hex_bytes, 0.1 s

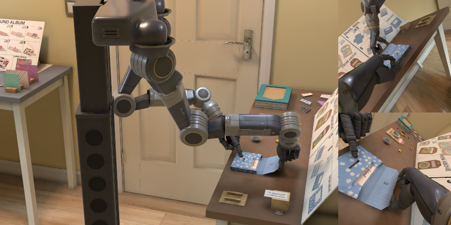R 388 846 1534, -4 100 -1, 32 2 95, 24, tips 15 20 107, 16 74 107, 6 44 74, -10 40 66, -22 39 60. L 222 850 1652, 18 97 -19, -67 26 69, 0, tips 32 -78 94, 29 -110 121, 5 -40 64, -10 -38 58, -22 -38 54. Base. Camera 857, 0 38 92, 100 1 0

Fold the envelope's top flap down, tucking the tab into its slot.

8417FE7C6800800800BE4800800800800800800800800800800800800800800800800800800800800800FE6800800800800800800800800800800800800800800800800800800
